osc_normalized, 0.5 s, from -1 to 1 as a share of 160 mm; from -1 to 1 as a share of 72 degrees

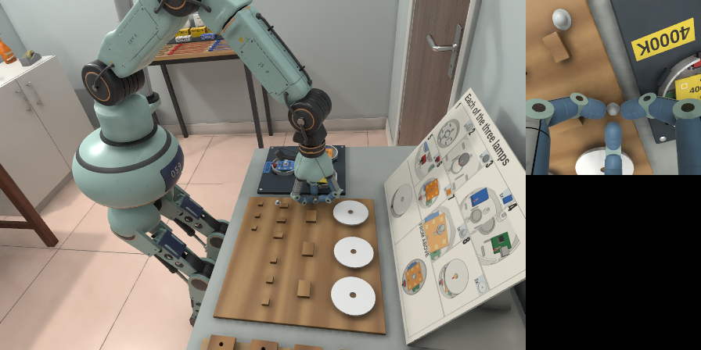R 510 -138 17, 0 0 -100, 76 65 0, 18, tips 0 -17 133, 15 8 132, -15 8 132. Base. Camera 596 -784 617, -25 75 -61, 97 20 -14

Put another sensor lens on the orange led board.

[-0.002, 0.000, -0.050, 0.000, 0.000, 0.000, 0.75, 0.000, 0.000, 0.000, 0.000, 0.000, 0.000, 0.000, 0.000, 0.000, 0.000, 0.000, 0.000]
